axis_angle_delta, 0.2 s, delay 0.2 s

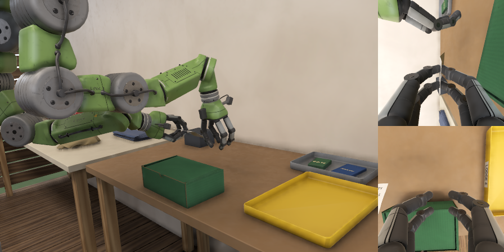R 586 -142 150, 20 -1 -98, -3 -100 1, 30, tips 18 -23 146, 18 23 147, -18 23 146, -18 -23 147. L 539 4 184, 94 0 -35, -35 0 -94, 0, tips 18 3 146, 18 -6 146, -18 -7 145, -18 3 145. Base. Camera -99 -827 406, 62 76 -20, 76 -64 -7

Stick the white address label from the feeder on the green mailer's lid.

right position: -0.6 -0.6 0.3; rotation: 0.70 -0.71 -0.01 0.5; gripper: 2.9; thumb: 0.0 0.1 0.0; index: 0.0 0.0 0.0; middle: 0.0 0.0 0.0; ring: 0.0 0.0 0.0
left position: -0.6 -0.7 0.3; rotation: 0.65 -0.76 0.03 0.5; thumb: 0.0 -2.7 -1.8; index: 0.0 4.1 -3.0; middle: 0.0 3.6 -2.6; ring: 0.0 -3.6 -2.8
base: -7.5 -5.6 0.0
